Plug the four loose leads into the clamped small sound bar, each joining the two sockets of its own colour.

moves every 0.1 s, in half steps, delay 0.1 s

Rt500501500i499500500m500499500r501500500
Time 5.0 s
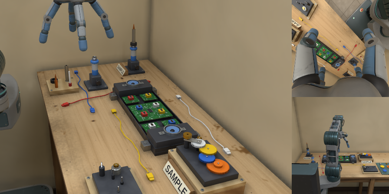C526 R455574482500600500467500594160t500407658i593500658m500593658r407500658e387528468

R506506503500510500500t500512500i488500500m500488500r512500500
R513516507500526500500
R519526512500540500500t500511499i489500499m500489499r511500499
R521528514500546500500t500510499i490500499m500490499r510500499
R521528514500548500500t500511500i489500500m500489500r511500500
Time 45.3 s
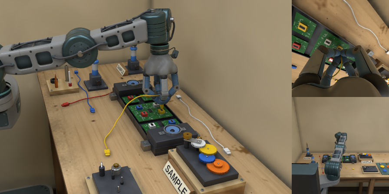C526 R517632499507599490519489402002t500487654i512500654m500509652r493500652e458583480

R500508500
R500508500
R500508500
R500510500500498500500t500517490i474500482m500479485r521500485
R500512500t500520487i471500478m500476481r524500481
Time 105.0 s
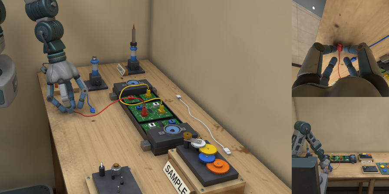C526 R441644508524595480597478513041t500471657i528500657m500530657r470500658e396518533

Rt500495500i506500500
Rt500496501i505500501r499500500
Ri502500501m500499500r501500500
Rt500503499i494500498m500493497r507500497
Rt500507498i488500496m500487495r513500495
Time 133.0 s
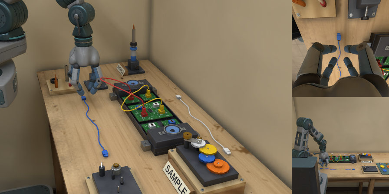C526 R452634524501600496590498456038t500472657i528500657m500528657r472500657e408513536

hold
hold
hold
hold
hold
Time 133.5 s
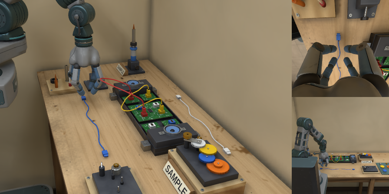C526 R452634524501600496590498456038t500472657i528500657m500528657r472500657e408513536

R491512507494500497500
R485526517486500495500
R482536523484500495500
R484536519486500495500
R491534509490500497500e506520521
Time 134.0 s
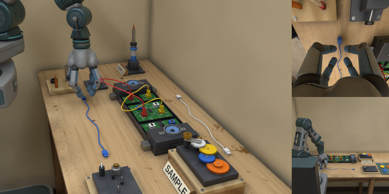C526 R449640527504599488590491457038t500472657i528500657m500528657r472500657e409515541

R494530503
R496518502
hold
R502502500
hold
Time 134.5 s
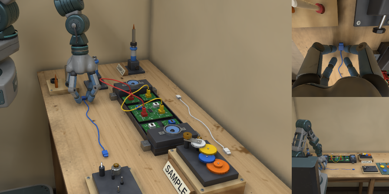C526 R448645528505599485590489457038t500472657i528500657m500528657r472500657e411517542

hold
Rt500504500i496500500m500496500r504500500
R500504500
Rt500504500m500496500r504500500
Rt500504500i496500500m500496500r504500500
Rt500504500m500496500r504500500
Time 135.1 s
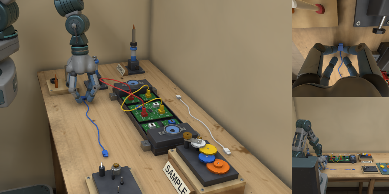C526 R448645528505599485590489457030t500476657i524500657m500525657r475500657e411517542

Ri497500500m500496500r504500500
Ri498500499m500497499r503500499
R502502498i498500499
R502496498t500502499i496500499m500497499r503500499
R502488498
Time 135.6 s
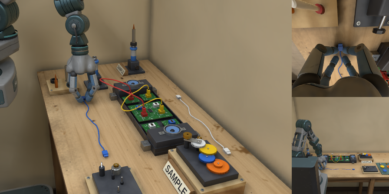C526 R448645528505599485590489457022t500479657i522500657m500520656r480500657e411518542

R500474498500502500500
R501460494500508500500
R508444479504528500500
R515436461508550501500
R521438446512570501500
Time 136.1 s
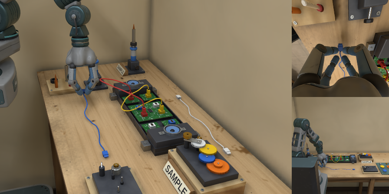C526 R450633524502599487580490441020t500479657i521500657m500518656r482500656e404513540

R521446438514582501500
R526454432512588499500
R530464432508588497500
R534474433504588498500
R536484431502588498500
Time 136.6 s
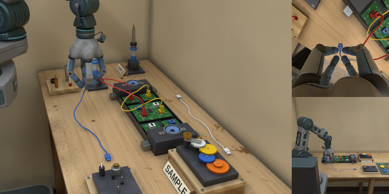C526 R457622507497600497516497401020t500479657i521500657m500518656r482500656e407511532

R542488429500588498500
R546490430500588500500
R556496430500588500500
R566502429500586500500
R576508430498580500500
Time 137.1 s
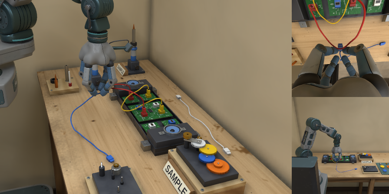C526 R468620491496600499447497415020t500479657i521500657m500518656r482500656e417514523

R582512431498574500500
R586514433500564502500e575548442
R588514433501552506500
R585516439503534510500
R579520444505520514500
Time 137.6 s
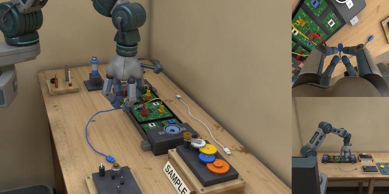C526 R490623473492600503409494458020t500479657i521500657m500518656r482500656e437525507

R553528462505510510500
R528532482
R508520497500500500500
hold
hold
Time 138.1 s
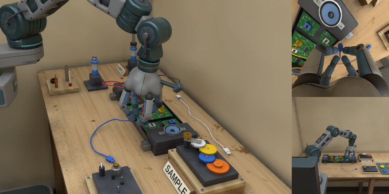C526 R499629467485599506407488464020t500479657i521500657m500518656r482500656e452536496

hold
R500500500
hold
hold
hold
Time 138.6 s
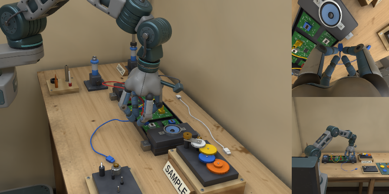C526 R499629467485599506407489464020t500479657i521500657m500518656r482500656e452536496

hold
hold
hold
hold
hold
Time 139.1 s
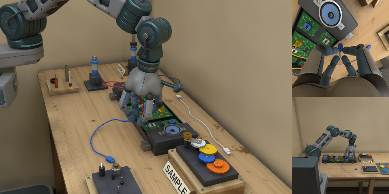C526 R499629467485599506407489464020t500479657i521500657m500518656r482500656e451536496

hold
hold
hold
hold
hold
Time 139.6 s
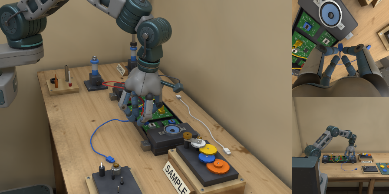C526 R499629467485599506407489464020t500479657i521500657m500518656r482500656e451536496

R510504495502500502500
R521510492
R523518490502500504500
R517522491
R506524495497500494500
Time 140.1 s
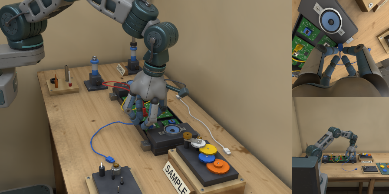C526 R503633465483598507408487464020t500479657i521500657m500518656r482500656e456541493

R500522500493500485500
R494516505493500483500
R494516503493500483500
hold
hold
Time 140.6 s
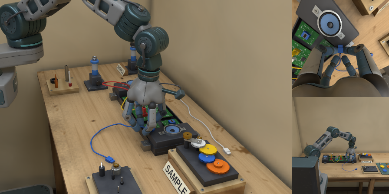C526 R503636465495600502407496464020t500479657i522500657m500518656r482500656e451538496

hold
hold
hold
R500502500498500498500
hold
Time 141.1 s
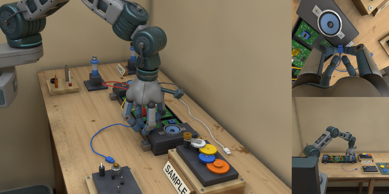C526 R503637465496600501407496464020t500479657i521500657m500518656r482500656e451538497

hold
hold
R500498500
R498490502
R494480503505500512500
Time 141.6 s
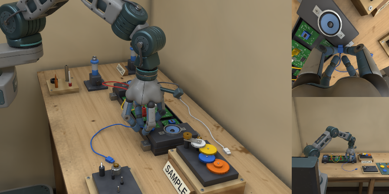C526 R503636465496600501407497464020t500479657i522500657m500518656r482500656e450537497

R488472505512500527500
R483478507521500542500
R479490508524500552500
R479506508522500548500
R483516509517500538500
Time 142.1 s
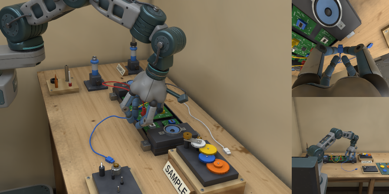C526 R498631467466593514411474462020t500479657i522500657m500518656r482500656e459543491

R490514505510500523500
hold
hold
R498498500
hold
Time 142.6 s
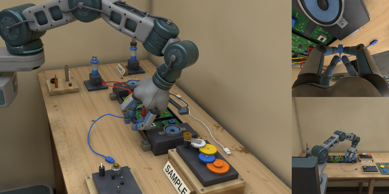C526 R496633468454586520416464460020t500479657i522500657m500518656r482500656e466551484

hold
hold
R510508497502500504500
R519512492503500508500
R519512490
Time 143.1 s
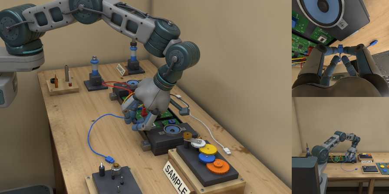C526 R498635467451585521417462460020t500479657i522500657m500518656r482500656e468555482

R515504491
R508498499499500492500
R504498498495500486500
R500498502493500483500
R498498502491500483500
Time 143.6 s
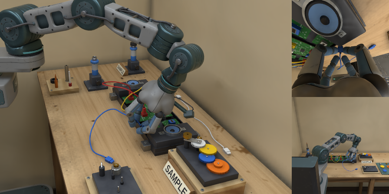C526 R500635466457588519414467461020t500479657i522500657m500518656r482500656e467555484

R500498500491500483500
R500496500491500483500
R498498502491500483500
R498498502491500483500
R498498502493500483500
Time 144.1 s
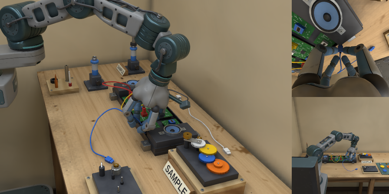C526 R500635466471595513410478463020t500479657i522500657m500518656r482500656e460549492

R500498500493500483500
R500500500491500483500
R500498500491500483500e468484525
R498498500491500483500
R498498500493500483500
